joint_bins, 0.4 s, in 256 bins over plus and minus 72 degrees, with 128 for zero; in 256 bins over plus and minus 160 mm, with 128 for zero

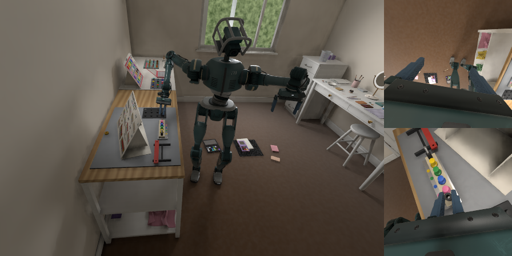R joints 82 140 -126 140 -133 21 18, 209 -434 109, 64 -1 -77, -2 -100 0, 17. L joints 109 52 -80 83 99 -115 34, 478 327 400, 0 0 -100, 0 -100 0, 110. Torso joints 414. Base. Camera 1451 -95 906, -81 -6 -59, -13 99 7

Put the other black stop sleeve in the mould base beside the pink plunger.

130 128 126 127 127 128 128 26 128 128 128 128 128 128 128 255 128 128 128 128
